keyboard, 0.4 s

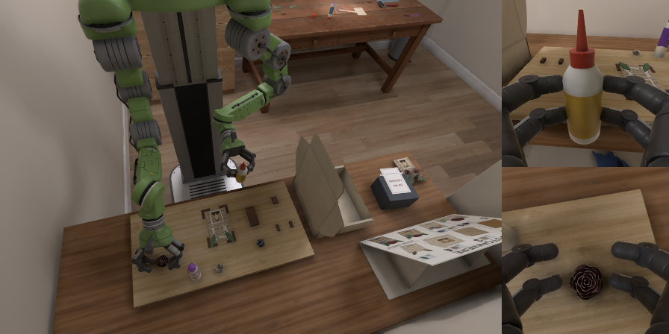R -227 854 206, 8 81 -59, -99 0 -13, 48, tips 18 -32 131, 18 32 131, -18 32 131, -18 -32 130. L 12 804 525, 33 17 -93, -94 0 -33, 31, tips 19 21 131, 18 -26 130, -18 -25 131, -18 23 131. Base. Camera 899, 5 82 57, 100 -6 0

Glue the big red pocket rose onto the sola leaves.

R> f5 x1 L> x15
